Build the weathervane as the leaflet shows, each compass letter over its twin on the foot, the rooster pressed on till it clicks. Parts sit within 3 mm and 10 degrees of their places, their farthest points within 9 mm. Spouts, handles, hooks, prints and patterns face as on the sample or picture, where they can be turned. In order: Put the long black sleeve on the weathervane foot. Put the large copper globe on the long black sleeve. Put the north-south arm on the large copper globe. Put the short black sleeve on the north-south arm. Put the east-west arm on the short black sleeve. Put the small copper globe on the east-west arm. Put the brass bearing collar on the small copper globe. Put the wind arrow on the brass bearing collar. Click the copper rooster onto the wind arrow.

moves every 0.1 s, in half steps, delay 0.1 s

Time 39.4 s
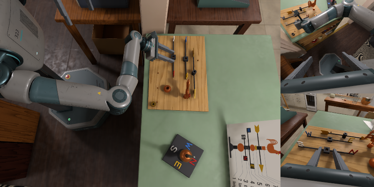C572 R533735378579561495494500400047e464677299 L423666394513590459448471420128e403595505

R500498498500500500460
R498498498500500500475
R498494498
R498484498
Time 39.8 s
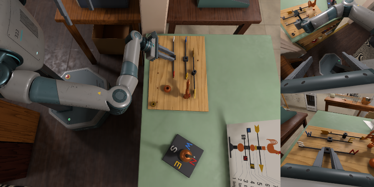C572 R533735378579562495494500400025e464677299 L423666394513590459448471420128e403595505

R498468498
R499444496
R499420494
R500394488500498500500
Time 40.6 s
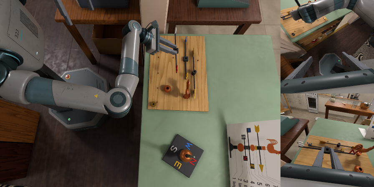C572 R533709374579562498498500400025e467665293 L423666394513590458448471420128e403595505

R504390418500480500500
R505408401500476500500
R504422389500474500500
R505434381500472500500e437460358
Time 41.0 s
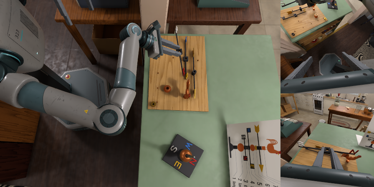C572 R534691360578562508510500401025e464653275 L423666394513590458448471420128e403596505

R506440378502472500500e425466358
R506444376502470500500e419466367
R506446376502470500500e412472377
R504448377500470498500e411476389
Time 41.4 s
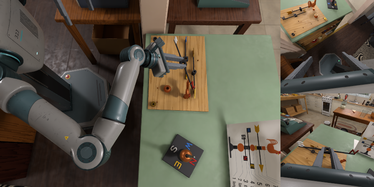C572 R536681339575562522527500404025e452646250 L423666394513590459448471420128e403595505

R504450377500470498500e411478401 Le504496499
R504454375500470498500
R505460373500470500500
R505464371500470500500
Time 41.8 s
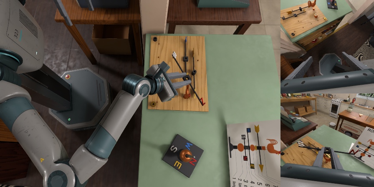C572 R537673317571562535544500410025e436642231 L423666394513590459448471420128e403595505

R505470371500470500500
R505476371500470498500
R503484371500470498500
R503490369500470498500
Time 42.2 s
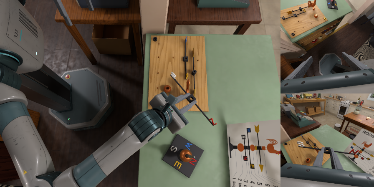C572 R538669294563562547560500420025e424642221 L423666393513590459448471420128e403595505

R503494369500470498500
R503496369498470498500
R501498371498470500500
R501500380498472500500
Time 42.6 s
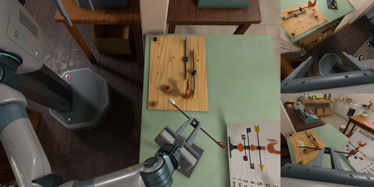C572 R539668271554561558573500432025e420644219 L423666393513590459448471420128e403595505

R501500392500476500500
R500500420500482498500
R500498447498488498500
R497496474
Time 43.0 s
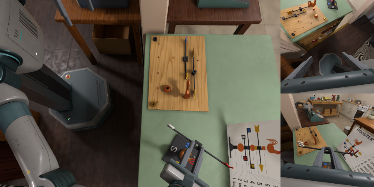C572 R539669253545561565582501443025e426644223 L423666393513590459448471420128e403595505

R496496491498496500500
hold
hold
R498496502
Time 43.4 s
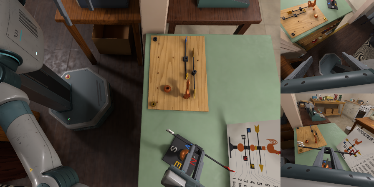C572 R539669250543562566583500445025e428643225 L423666394513590459448471420128e403595505

hold
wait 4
R497496505
R495496505
hold
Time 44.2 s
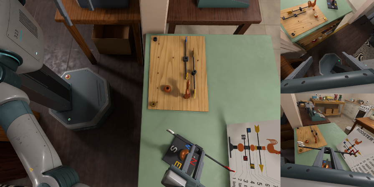C572 R540669250543562566583500445025e428643225 L423666393513590459448471420128e403595505

hold
hold
R495496493
R492498481
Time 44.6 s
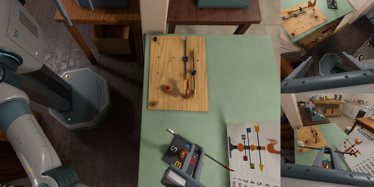C572 R539669251543562566583500445025e428643225 L423666393513590459448471420128e403595505

R487504468
R486512462
R488522472
R493526485
